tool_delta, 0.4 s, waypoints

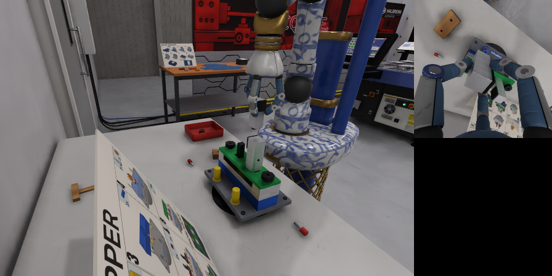R 142 184 558, -1 100 0, 43 0 -90, 31, tips 0 -27 146, 19 10 146, -19 11 146. Base. Camera 394, 1 44 90, 100 -2 0

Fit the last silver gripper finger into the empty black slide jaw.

R433539497500500503485t500505498i493496497m507497497 B500500500
